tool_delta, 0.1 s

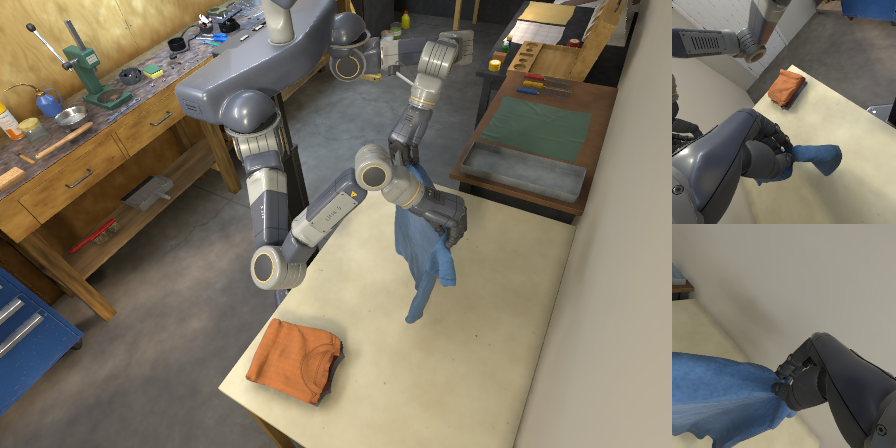R 170 668 548, 19 98 -3, 96 -19 -19, 0, tips 16 34 124, 22 50 125, 4 49 126, -13 47 122, -27 49 110. L 104 668 800, 7 99 7, 68 -10 73, 0, tips 15 -43 124, 22 -56 125, 3 -52 126, -13 -48 122, -27 -49 110. Base. Camera 1859, -8 75 66, 99 10 0

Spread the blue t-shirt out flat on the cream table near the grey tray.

R495508495498503488499t504540479i497477488m501487492r500500500l500500500 L507475491500501487500t506463478i497521490m502513493r500500500l500500500 B500500500
